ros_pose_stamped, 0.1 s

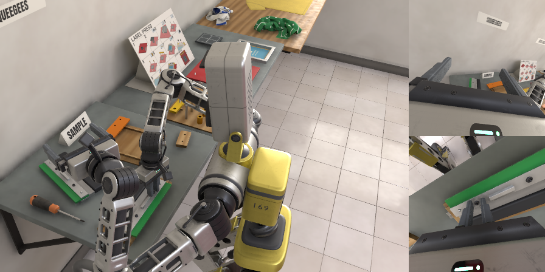R 292 42 896, 0 0 -100, 34 94 0, 18. L 399 259 1258, 86 -50 -7, -50 -87 2, 110. Base. Camera -77 853 1861, 19 -75 -63, -96 -29 5
right_pose: {position: {x: 0.2915, y: 0.0420, z: 0.8956}, orientation: {x: -0.174, y: -0.985, z: -0.002, w: 0.000}}
right_gripper: {position: 0.0177}
left_pose: {position: {x: 0.3985, y: 0.2587, z: 1.2577}, orientation: {x: 0.708, y: -0.182, z: 0.657, w: 0.183}}
left_gripper: {position: 0.1100}
base: {forward: 0.0000, left: 0.0000, turn_left: 0.000}

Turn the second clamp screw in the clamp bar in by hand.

right_pose: {position: {x: 0.2915, y: 0.0420, z: 0.8956}, orientation: {x: -0.053, y: -0.999, z: -0.002, w: 0.000}}
left_pose: {position: {x: 0.3984, y: 0.2588, z: 1.2577}, orientation: {x: 0.708, y: -0.182, z: 0.657, w: 0.183}}
base: {forward: -0.0001, left: 0.0000, turn_left: 0.000}
